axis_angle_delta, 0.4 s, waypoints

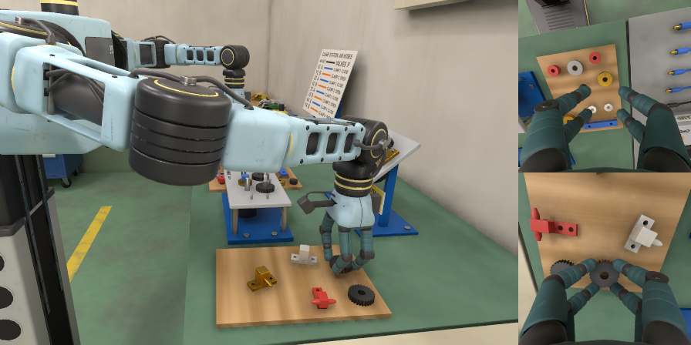R 549 -259 39, 0 0 -100, -6 100 0, 20, tips 20 -18 130, 19 18 131, -19 14 130, -19 -15 130. L 407 312 137, 0 0 -100, 16 99 0, 36, tips 19 26 131, 19 -26 131, -19 -26 131, -19 26 131. Base. Camera 308 -759 392, 16 93 -34, 99 -16 3

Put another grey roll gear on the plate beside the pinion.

right position: -6.7 10.1 8.9; rotation: 0.02 0.05 -1.00 1.7; gripper: 0.5; thumb: -0.1 1.0 -0.3; index: 0.0 -1.5 -0.5; middle: 0.0 -1.3 -0.6; ring: 0.0 1.2 -0.5
left position: -0.1 0.1 0.0; gripper: 3.6; thumb: 0.0 -0.1 0.0; index: 0.0 0.0 0.0; middle: 0.0 0.0 0.0; ring: 0.0 0.0 0.0
base: 0.0 0.0 0.0
